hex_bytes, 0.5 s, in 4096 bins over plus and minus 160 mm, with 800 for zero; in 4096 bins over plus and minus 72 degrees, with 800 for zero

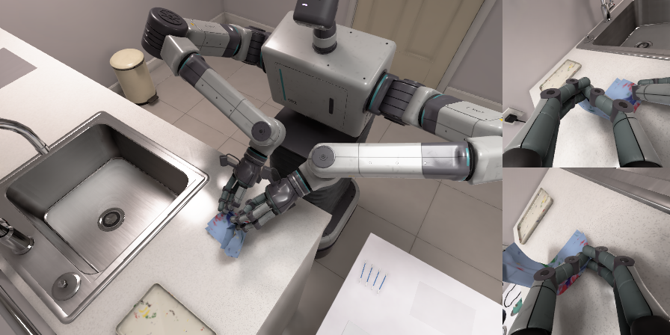R -96 730 417, -52 64 -56, -27 50 82, 0, tips 0 -6 144, 12 3 146, -12 6 146. L -54 651 339, -85 38 -35, -14 49 86, 0, tips 0 3 146, 12 -2 147, -12 -6 147. Camera 760, -3 80 60, 100 4 0

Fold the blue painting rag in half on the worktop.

9449A46F7800800800DFE8007BD80D80084D80C80084180E8838C987C7BA75695CFFF800800800800800800800800800
